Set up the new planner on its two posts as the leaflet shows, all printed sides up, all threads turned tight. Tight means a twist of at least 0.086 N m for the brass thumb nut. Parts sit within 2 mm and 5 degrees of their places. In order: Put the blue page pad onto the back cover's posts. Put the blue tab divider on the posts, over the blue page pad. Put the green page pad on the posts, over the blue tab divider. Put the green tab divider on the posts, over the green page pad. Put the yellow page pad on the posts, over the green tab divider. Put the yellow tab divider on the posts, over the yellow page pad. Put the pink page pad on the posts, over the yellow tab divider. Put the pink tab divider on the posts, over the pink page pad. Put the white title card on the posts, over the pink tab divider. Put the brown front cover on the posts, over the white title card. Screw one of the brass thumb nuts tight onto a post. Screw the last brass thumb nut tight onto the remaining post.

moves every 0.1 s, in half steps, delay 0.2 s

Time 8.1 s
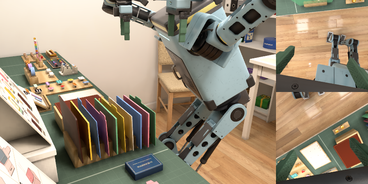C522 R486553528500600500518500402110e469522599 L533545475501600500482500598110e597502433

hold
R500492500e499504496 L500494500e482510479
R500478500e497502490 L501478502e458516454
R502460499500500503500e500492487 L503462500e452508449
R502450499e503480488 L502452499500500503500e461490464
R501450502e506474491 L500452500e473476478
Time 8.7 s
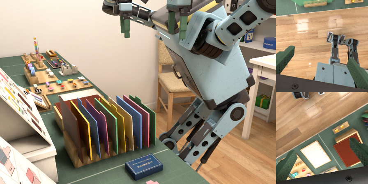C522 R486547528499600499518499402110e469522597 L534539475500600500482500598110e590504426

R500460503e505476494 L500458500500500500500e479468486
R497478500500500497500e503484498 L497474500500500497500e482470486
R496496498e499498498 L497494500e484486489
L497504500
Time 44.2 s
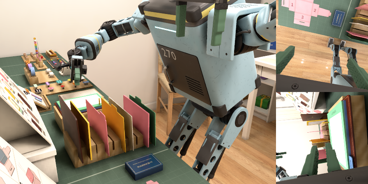C522 R437591505525526407473594519017e461557620 L534532397501600501452499587110e607497385

R563448457513462543500
R577468442513460543500e453488444
R587488434513460543500e447492430
R590500431513460543500
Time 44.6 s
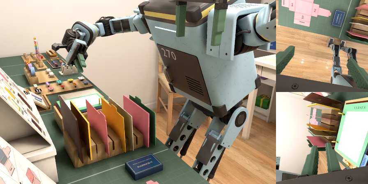C522 R448578498539545420440578514017e454553612 L534532397501600501452500587110e607497385

R591506429513462543500
R590506431512462545500
R589508430512460545500
R588506432513460543500
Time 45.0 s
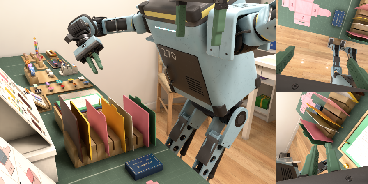C522 R467578483542565437416554499017e442552591 L534532397501600501452500587110e607497385

R586506431513462543500e475456342
R584508430513462543500
R582510433513462543500
R573516442510466540500
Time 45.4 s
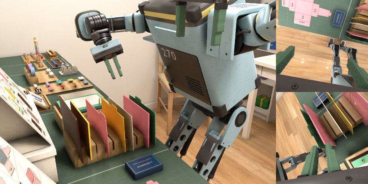C522 R488580466532585458406522473017e436544557 L534532397501600501452500587110e606497385

R558528452508472532500
R538534468506480522500
R520532484503488511500
R508524493502494505500
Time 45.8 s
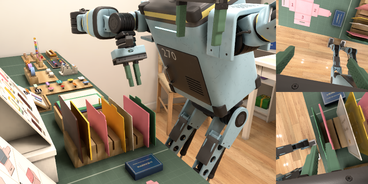C522 R500584456519593469411503455017e442538532 L534532397501600501452499587110e607497385

R501516498
R500508500
hold
R500500500
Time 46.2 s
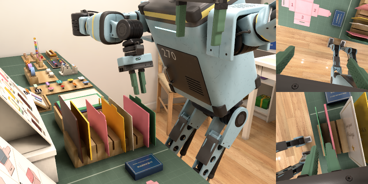C522 R502589455516594471413500451017e443539529 L534532397501600501452499587110e607497385

hold
hold
R500508500
R500520500
R500538500
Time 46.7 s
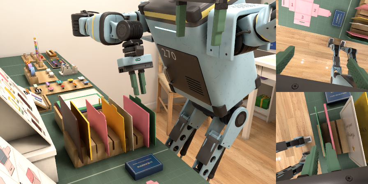C522 R502590455517594471413500451017e443539529 L534532397501600501452499587110e607497385

R500552500
R500546500e501520503
R500528500500500500483
R500512500
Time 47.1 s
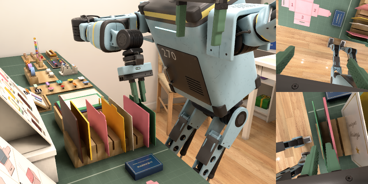C522 R502599455517594471413500451017e443544530 L534532397501600501452499587110e607497385

hold
hold
R500498500
R500488500
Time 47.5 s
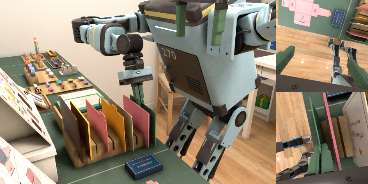C522 R502600455517594471413501451002e443545530 L534532397501600501452499587110e607496385

R500470500
R500436500
R502404501
R500384504
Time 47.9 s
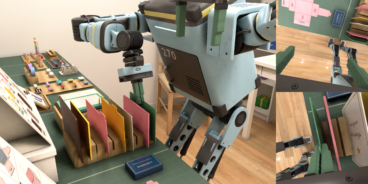C522 R502591455517594471413501451002e443541530 L534532397501600501452499587110e607496385

R496380511
R486384526499502497500
R477400542498506495500e487450552
R466434559496512486500e475484582
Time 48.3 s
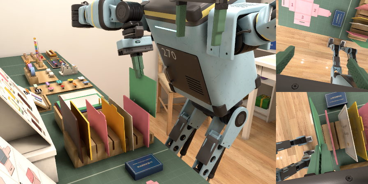C522 R501568458517594470412501452002e442528532 L534532397501600501452499587110e607496385

R456466567493520476500e470518609
R445486568490528465500
R434494562489534458500
R424496556488538455500
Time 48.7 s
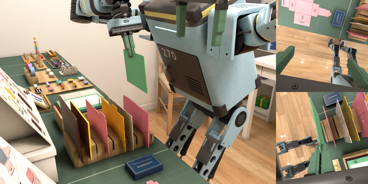C522 R492558471527588462407513465002e437530555 L534532397501600501452499587110e607497385

R418496551487540454500
R412494548487540454500
R409496546487538454500
R407506545487538454500
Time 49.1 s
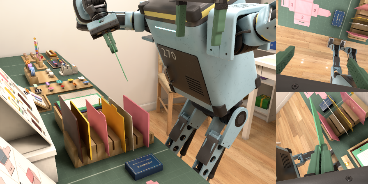C522 R472557484542569442412547492002e439543585 L534532397501600501452499587110e607497385

R407520545488538455500
R409538546488538455500e550524587
R413556541487540454500
R430572532487540454500
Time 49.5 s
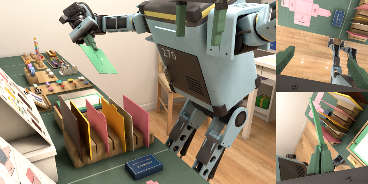C522 R452563494543548423433574509002e449551606 L534532397501600501452499587110e607497385

R447580521487540454500
R466582509487538454500
R481584501487538454500
R490582497488536459500
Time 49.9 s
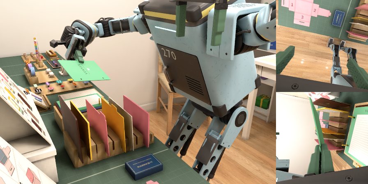C522 R442580498531526409466593515002e458557616 L534532397501600501452499587110e607497385

R493576496490530465500
R495564497493520476500
R498548499496512486500
R498528499498506495500
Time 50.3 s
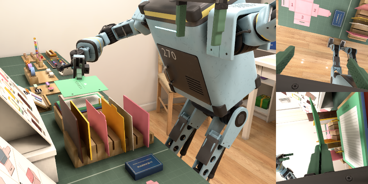C522 R440594497518515403490599513002e463567618 L534532397501600501452499587110e607497385

R500512500
R501504498
hold
hold
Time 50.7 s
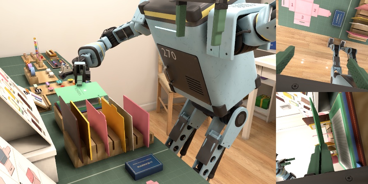C522 R440598497516514402493599513002e464569617 L534532397501600501452499587110e607497385

hold
R502500501
R503504499
R503506499
R501508498
R500508500
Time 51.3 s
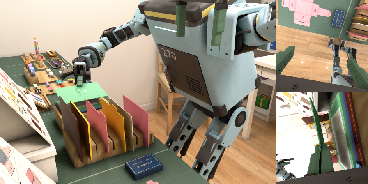C522 R441599497516514402492599513002e464569617 L534532397501600501452499587110e607497385

R500510500500498500500
R499510502
R500510500
R501512498504500502500
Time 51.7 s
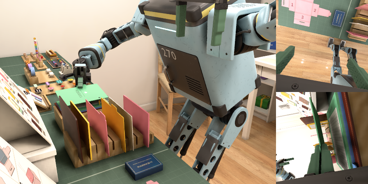C522 R441601497517514402492599513002e464571617 L534532397501600501452499587110e607497385

R501514498507500504500
R500512500507500504500
R500512500505500503500
R501508498504500502500
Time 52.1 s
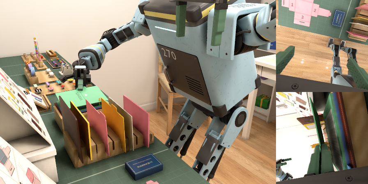C522 R441604497516518403490598517002e464570616 L534532397501600501452499587110e607497385

R501506498504500502500
hold
hold
hold
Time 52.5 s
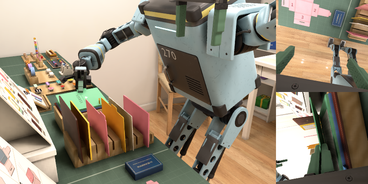C522 R441605497516520403489598519002e463570616 L534532397501600501452499587110e607497385

hold
hold
R499500502
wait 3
R500500500500500500511
hold
hold
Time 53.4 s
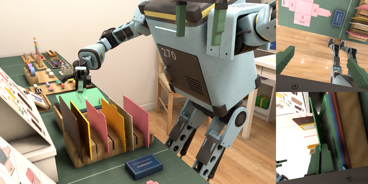C522 R441605497516520403489598519012e463570616 L534532397501600501452499587110e607497385

hold
R498500504
R493498512
R487496525
R481494535
